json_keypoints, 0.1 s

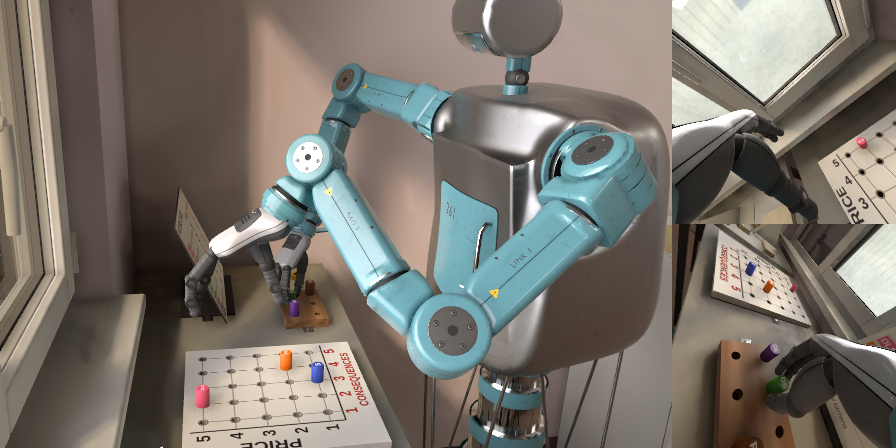R 344 -375 44, -1 0 -100, 75 66 -1, 28, tips 15 25 124, 24 68 125, 6 69 126. L 529 99 259, 0 0 -100, -100 0 0, 96, tips 15 12 123, 21 -106 124, 4 -106 125. Base. Camera 646 929 639, -28 -91 -30, -96 28 4
{"right": {"points": [344.8, -374.9, 164.4, 325.7, -391.0, 44.6, 361.8, -358.9, 44.2], "thumb": [14.8, 25.2, 124.0], "index": [23.8, 68.3, 125.3], "middle": [6.4, 68.6, 125.5]}, "left": {"points": [529.4, 99.0, 378.7, 471.3, 99.0, 258.7, 587.3, 99.1, 258.6], "thumb": [15.2, 12.0, 123.1], "index": [21.2, -105.6, 124.3], "middle": [4.1, -106.2, 125.3]}, "base": [0.0, 0.0, 0.000]}

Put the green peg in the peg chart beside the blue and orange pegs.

{"right": {"points": [344.1, -375.4, 164.0, 325.8, -390.9, 44.2, 360.4, -360.2, 43.9], "thumb": [14.8, 27.1, 124.1], "index": [23.7, 65.9, 125.3], "middle": [6.3, 65.6, 125.6]}, "left": {"points": [529.4, 99.0, 378.6, 471.3, 99.0, 258.6, 587.3, 99.1, 258.5]}}
